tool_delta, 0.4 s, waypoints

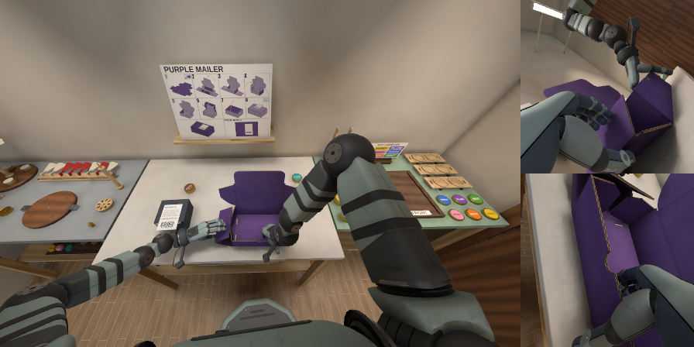R 43 703 253, 14 97 -17, -54 22 81, 75, tips 13 -5 104, 18 83 105, 3 82 105, -11 84 102. L -160 669 283, 70 64 30, -63 76 -17, 50, tips 13 -8 104, 17 -71 105, 3 -71 106, -11 -71 102. Base. Camera 726, 0 75 66, 100 0 0

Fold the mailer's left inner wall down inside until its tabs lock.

R500500509504500500505t500501499i502506498m499510500r501500500 L499471517497507507499t500500500i500500500m500500500r500500500 B500500500
